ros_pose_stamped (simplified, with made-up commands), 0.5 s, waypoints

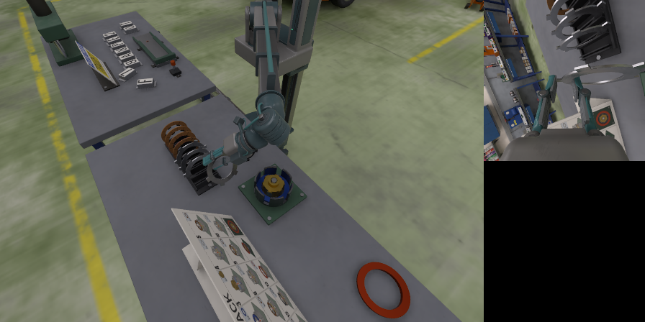R 713 588 175, 61 -43 -66, -61 28 -74, 27. Base. Camera 862 976 735, -33 -49 -81, -82 58 -2
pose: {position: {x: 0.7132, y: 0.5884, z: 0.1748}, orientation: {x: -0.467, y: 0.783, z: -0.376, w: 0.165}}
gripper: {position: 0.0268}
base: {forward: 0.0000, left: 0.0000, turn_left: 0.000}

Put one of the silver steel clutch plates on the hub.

pose: {position: {x: 0.6543, y: 0.6414, z: 0.1595}, orientation: {x: -0.489, y: 0.830, z: -0.071, w: 0.259}}
gripper: {position: 0.0003}
base: {forward: 0.0000, left: -0.0001, turn_left: 0.000}
